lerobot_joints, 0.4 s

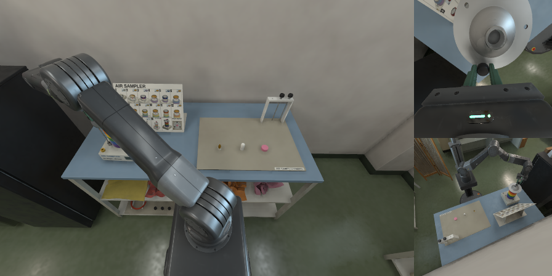R joints -58 61 37 0 82 99, 488 564 1041, 0 0 -100, -65 -76 0, 27. Torso joints 533. Base. Head 1 49. Camera -91 6 1571, 65 1 -76, 2 -100 0
{"j1.pos": -58.0, "j2.pos": 60.9, "j3.pos": 37.1, "j4.pos": 0.1, "j5.pos": 81.6, "j6.pos": 98.5, "grip.pos": 24, "t1.pos": 533.0, "forward.pos": 0.0, "left.pos": 0.0, "turn_left.pos": 0.0, "pan.pos": 1.0, "tilt.pos": 49.2}

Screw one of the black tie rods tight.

{"j1.pos": -57.9, "j2.pos": 60.8, "j3.pos": 37.4, "j4.pos": 0.0, "j5.pos": 81.7, "j6.pos": 151.2, "grip.pos": 21, "t1.pos": 533.0, "forward.pos": 0.0, "left.pos": 0.0, "turn_left.pos": 0.0, "pan.pos": 0.9, "tilt.pos": 49.2}
